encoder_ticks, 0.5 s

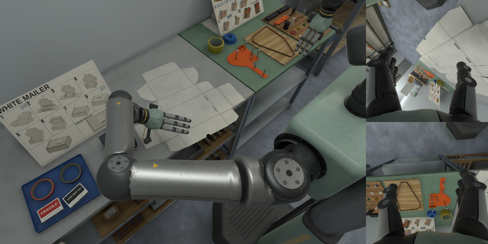R joints 0 130 -16 115 -58 29 28, 379 -520 238, 0 0 -100, 0 100 0, 126, tips 0 -75 145, 23 74 147, 0 74 147, -23 74 147. L joints 102 55 -116 93 -57 49 -19, 494 216 158, -26 -66 -71, 82 24 -52, 126, tips 0 76 145, 23 -74 147, 0 -74 147, -23 -74 147. Torso joints 743. Base. Camera 59 516 961, 43 -35 -83, -65 -76 -2
2047,3523,1870,3354,1385,2383,2364,126,0,-75,145,23,74,147,0,74,147,-23,74,147,3211,2678,730,3103,1395,2604,1833,126,0,76,145,23,-74,147,0,-74,147,-23,-74,147,743,0,0,2048

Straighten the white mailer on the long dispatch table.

2048,3523,1870,3354,1385,2384,2363,126,0,-75,145,23,74,147,0,74,147,-23,74,147,3284,2571,634,3044,1349,2490,1700,126,0,76,145,23,-74,147,0,-74,147,-23,-74,147,742,0,0,2048
